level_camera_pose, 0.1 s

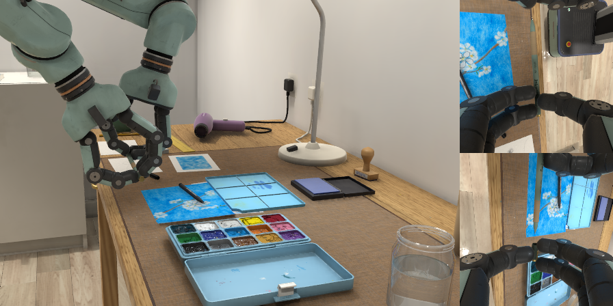R -150 287 895, 50 85 17, 80 -53 27, 2, tips 0 -14 160, 15 10 161, -15 10 160. L -195 288 1031, -29 95 -9, -90 -31 -30, 0, tips 0 13 159, 15 -10 160, -15 -9 160. Camera 381, 0 26 96, 100 -2 0
R463572474550585517580447527002t500500500i500500500m500500500 L451572508471595491410469470000t500500500i500500500m500500500

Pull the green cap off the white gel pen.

R463572473550585516581447527000t500519486i500485491m500487493 L451572508471595491410469470001t500483489i500515491m500515491
